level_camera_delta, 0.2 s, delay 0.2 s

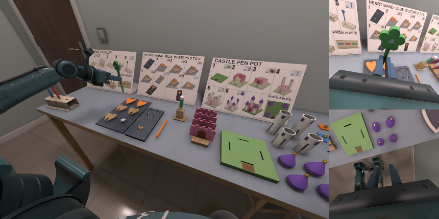R 397 182 100, -1 100 -1, 91 1 -42, 29. L -233 212 556, 55 44 71, 79 0 -61, 7. Base. Head 25 36. Camera 412, 0 59 81, 100 0 0

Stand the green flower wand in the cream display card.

R499499500500500500500 L499500500500500500493 B482557607
